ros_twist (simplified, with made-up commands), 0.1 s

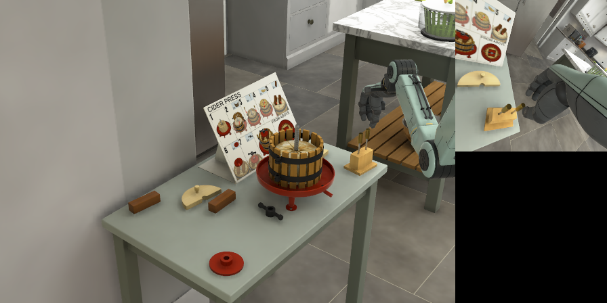R 539 -421 177, 5 -4 -100, 76 -65 6, 27, tips 20 33 148, 31 80 150, 8 80 150, -13 48 79. Base. Camera -206 1254 1072, 55 -68 -49, -78 -62 -2

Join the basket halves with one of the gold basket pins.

twist: {linear: {x: 0.002, y: -0.004, z: -0.028}, angular: {x: 0.00, y: 0.00, z: 0.00}}
gripper: {position: 0.027}
thumb: {thumb_x: 0.000, thumb_y: 0.000, thumb_z: 0.000}
index: {index_x: 0.000, index_y: 0.000, index_z: 0.000}
middle: {middle_x: 0.000, middle_y: 0.000, middle_z: 0.000}
ring: {ring_x: 0.000, ring_y: 0.000, ring_z: 0.000}
cmd_vel: {linear: {x: 0.000, y: 0.000}, angular: {z: 0.00}}
